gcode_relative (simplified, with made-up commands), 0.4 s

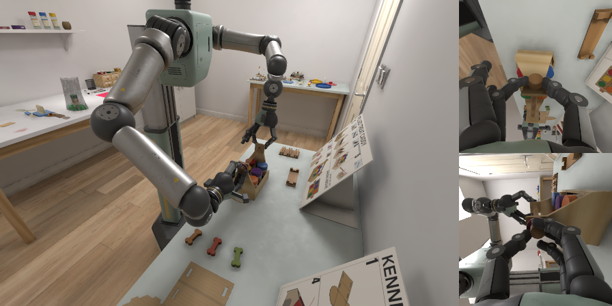R 353 -369 142, 33 94 -2, 3 -3 -100, 20, tips 0 -15 144, 23 4 143, 0 23 146, -23 8 144. L 423 -170 147, -8 -24 -97, 94 -33 0, 18, tips 0 18 144, 23 -78 145, 0 -17 145, -23 -77 145. Base. Camera 421 -958 566, -15 85 -51, 98 18 2

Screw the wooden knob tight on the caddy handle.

T1 G91 G1 X-0.1 Y-0.9 Z2.4 A0.5 B0.5 C-0.1 S4.9
T1 M100 (thumb) 0.0 1.2 0.4
T1 M100 (index) 0.0 -1.1 -0.4
T2 G91 G1 X0.0 Y0.0 Z0.0 A0.0 B0.0 C0.0 S3.0
